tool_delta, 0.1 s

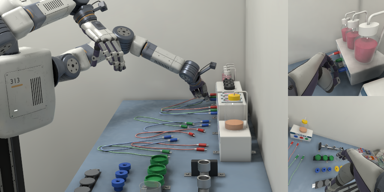R -125 269 1451, 0 100 0, 78 0 -63, 96, tips 15 -12 123, 21 106 124, 4 106 125, -13 107 122, -28 104 102. L 267 582 2109, 40 92 4, -4 6 -100, 0, tips 17 -37 107, 19 -52 108, 7 -44 64, -10 -43 57, -22 -42 52. Base. Camera 614, -1 25 97, 100 5 0

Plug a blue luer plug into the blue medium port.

R500500500 L501501501t501497499i500502498m500500502r500500501l500500500 B500500500
